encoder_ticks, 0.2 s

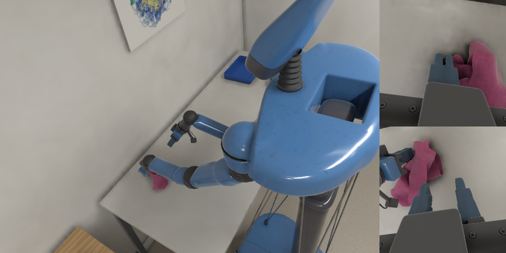R joints -17 22 96 4 -81 14, 648 -24 964, 54 24 -81, 13 -97 -20, 38. L joints -5 39 41 9 -46 -5, 765 130 821, 55 -16 -82, -14 -99 10, 2. Torso joints 688. Base. Camera -194 735 2086, 50 -54 -68, -82 -55 -16
1852,2298,3136,2093,1121,2206,38,1991,2496,2511,2152,1525,1987,2,688,0,0,2048

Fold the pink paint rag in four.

1852,2298,3136,2094,1121,2206,38,1989,2494,2513,2151,1523,1989,0,688,0,0,2048
